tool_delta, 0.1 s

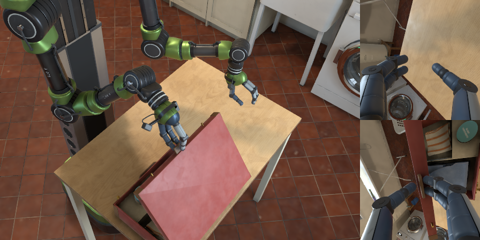R 40 977 668, 36 86 -37, -61 52 61, 13, tips 0 -15 145, 12 14 147, -12 15 147. L 339 1206 1059, 50 76 -41, -73 63 27, 45, tips 0 32 146, 12 -30 147, -12 -30 147. Base. Camera 1323, 4 79 62, 100 -5 0

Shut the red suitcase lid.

R500503501501500500499t500501501i500500500m500500500 L500500500500500500501t500499500i500500500m500500500
